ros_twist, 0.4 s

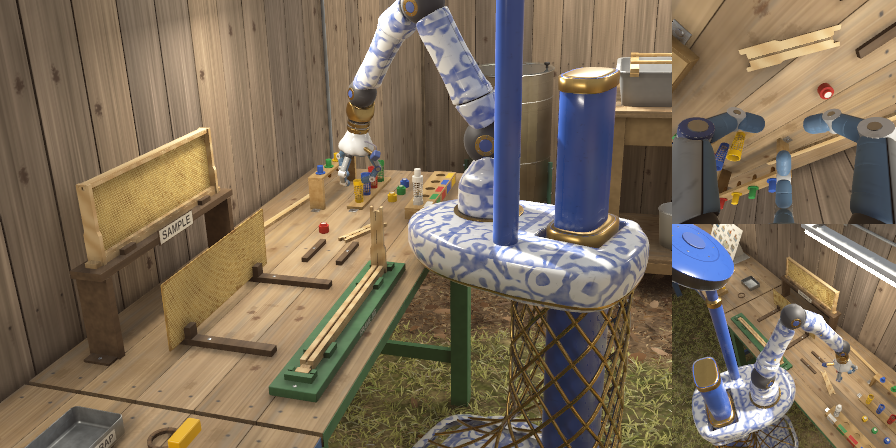R 485 -31 127, 21 -2 -98, 74 65 15, 47, tips 0 -31 133, 27 16 132, -27 15 132. Base. Camera -729 1493 726, 60 -72 -35, -78 -62 -6

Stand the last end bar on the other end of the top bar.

twist: {linear: {x: -0.038, y: 0.042, z: -0.060}, angular: {x: 0.11, y: 0.13, z: -0.70}}
gripper: {position: 0.047}
thumb: {thumb_x: 0.000, thumb_y: 0.000, thumb_z: 0.000}
index: {index_x: 0.000, index_y: 0.000, index_z: 0.000}
middle: {middle_x: 0.000, middle_y: 0.000, middle_z: 0.000}
cmd_vel: {linear: {x: 0.000, y: 0.000}, angular: {z: 0.000}}
